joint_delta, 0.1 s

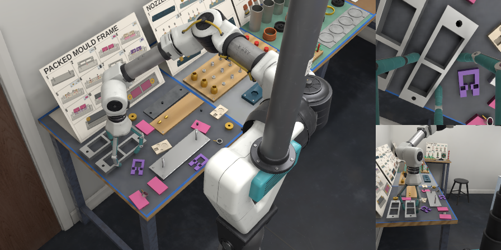R joints 83 19 -120 71 -86 57 52, 550 -47 815, 0 0 -100, -100 0 0, 74, tips 0 -44 200, 37 22 200, -37 22 200. Torso joints 469. Base. Camera -283 517 2182, 43 -46 -78, -72 -69 1

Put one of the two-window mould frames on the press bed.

R500500500500500500500485t500508498i491494498m508494498 B500500500
